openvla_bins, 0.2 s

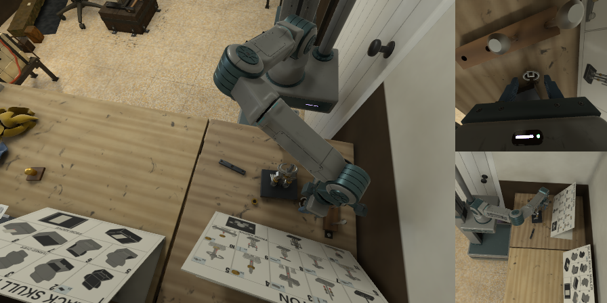R 248 157 662, -6 39 92, -45 82 -37, 54. Base. Camera 1526, -2 -42 -91

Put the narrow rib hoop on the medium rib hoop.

128 132 137 129 129 128 126 128 128 128
